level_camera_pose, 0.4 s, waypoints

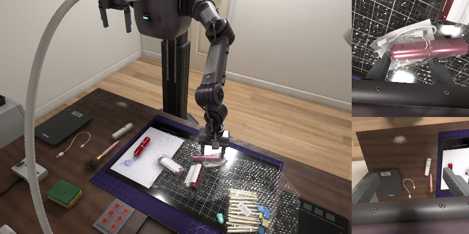R -235 299 940, 0 100 0, 87 0 -50, 110. L 155 689 607, 6 100 1, -98 6 19, 65. Camera 716, 1 63 77, 100 -1 0
R441575485500600500587500450110 L539672402506600501402506519065

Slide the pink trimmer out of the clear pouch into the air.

L539671402507600501402506519066
